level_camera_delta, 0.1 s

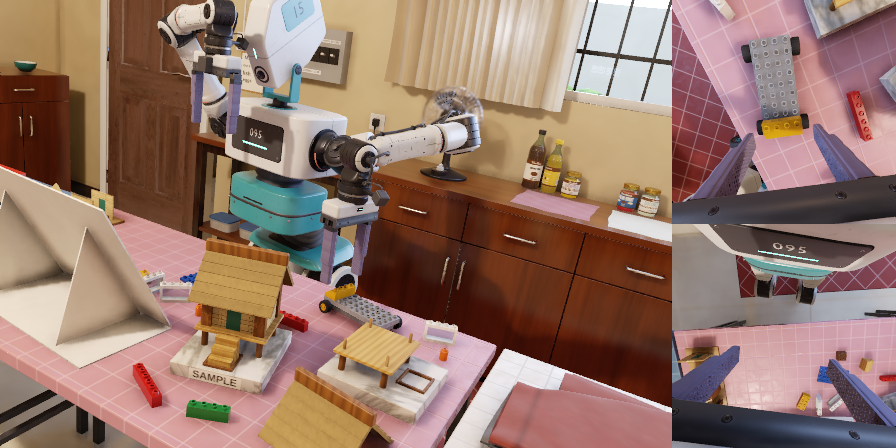R -273 252 1441, 0 100 0, 75 0 -66, 128. L 76 487 1152, 0 100 0, -70 0 -71, 84. Base. Camera 1371, 4 31 95, 99 -13 0

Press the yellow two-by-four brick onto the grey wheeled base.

R500500500 L482466497500499500500
